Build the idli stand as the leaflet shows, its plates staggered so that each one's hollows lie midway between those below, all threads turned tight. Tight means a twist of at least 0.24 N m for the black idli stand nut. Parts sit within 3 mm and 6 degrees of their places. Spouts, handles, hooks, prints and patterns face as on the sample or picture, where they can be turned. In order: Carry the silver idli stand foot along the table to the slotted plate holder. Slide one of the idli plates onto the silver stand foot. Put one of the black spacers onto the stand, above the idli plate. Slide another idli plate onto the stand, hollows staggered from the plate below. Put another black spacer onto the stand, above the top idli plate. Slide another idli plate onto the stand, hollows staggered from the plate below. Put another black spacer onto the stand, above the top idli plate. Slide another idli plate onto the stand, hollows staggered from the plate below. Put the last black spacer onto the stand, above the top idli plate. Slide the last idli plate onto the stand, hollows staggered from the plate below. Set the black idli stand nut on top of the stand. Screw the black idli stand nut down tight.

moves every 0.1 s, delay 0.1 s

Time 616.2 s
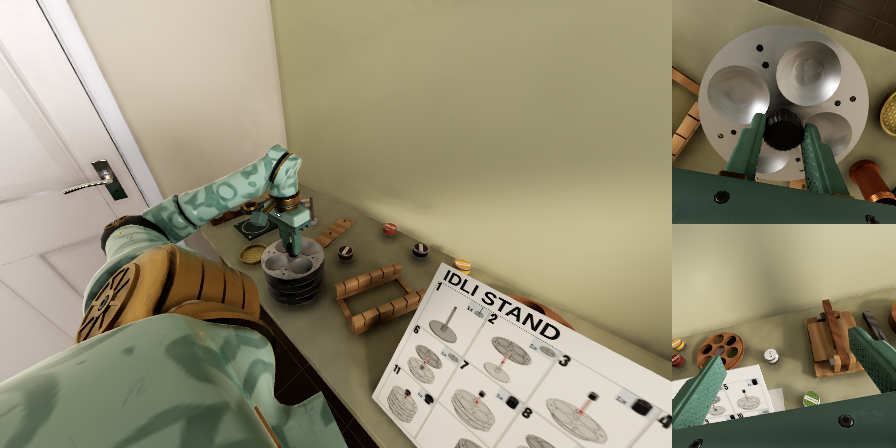C534 R613522212563549560569500428110e562514112 L470597361499600500424499565033e409564330 E559534

L500501500500534500500
L500503500500548500500
L500505500500552500500
L500506500500552501500
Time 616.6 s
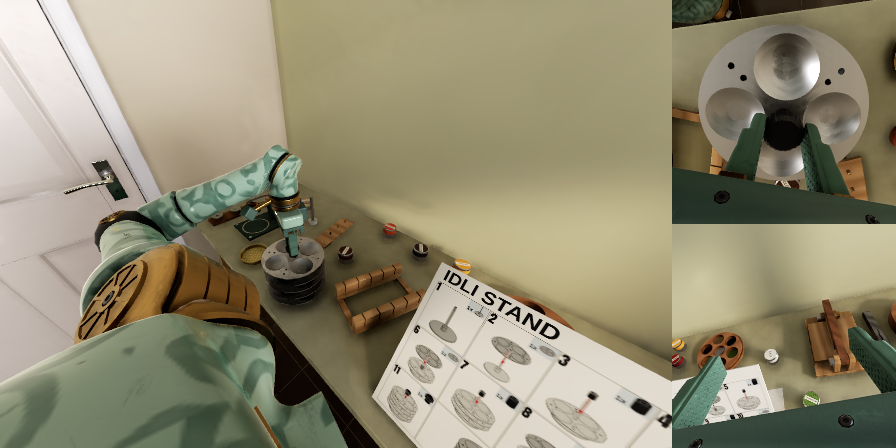C534 R613522212563549560569500428110e562514112 L470597361500600500468500595033e408561330 E559534

L500505500500552501500
L500505500500553501500
L500505500500553501500
L499505499500553501500
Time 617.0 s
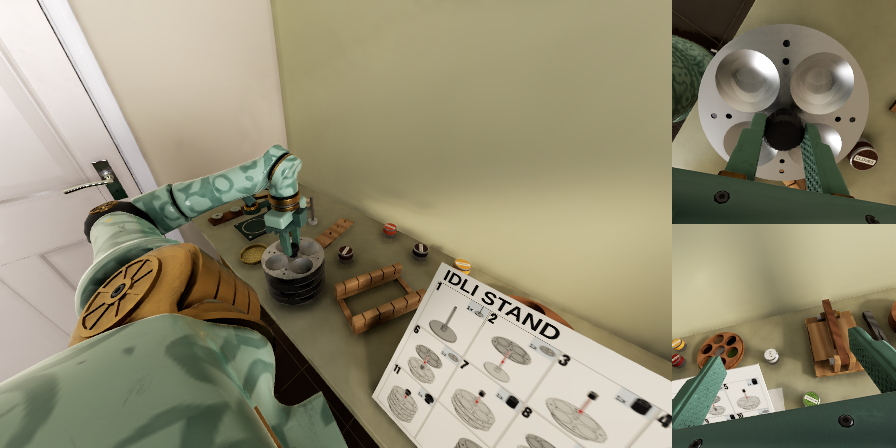C534 R613522212563549560569500428110e562514112 L470597362500600500537500593033e407557330 E559534

L500504499500553501500
L500504499500552501500
L500505499500552501500
L499505499500553501500
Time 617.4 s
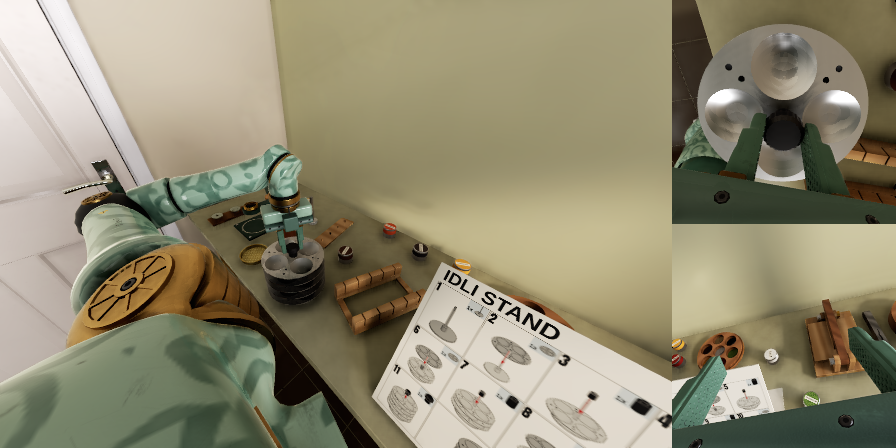C534 R613522212563549560569500428110e562514112 L470597361500600500596500529033e406552329 E559534

L499505499500553501500
L499505499500552501500
L499505500500552502500
L499505500500553502500
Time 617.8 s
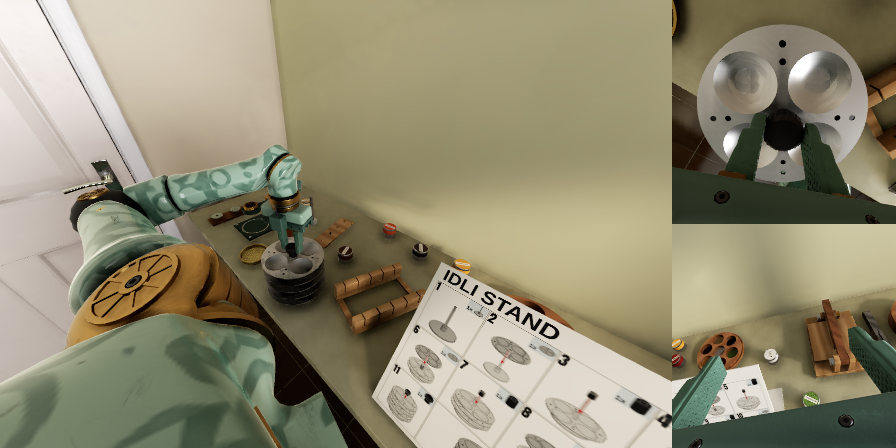C534 R613522212563549560569500428110e562514112 L470597361501600500587500451033e405551329 E559534

L499505500500553501500
L499504500500552501500
L499505500500552501500
L499505500500553501500
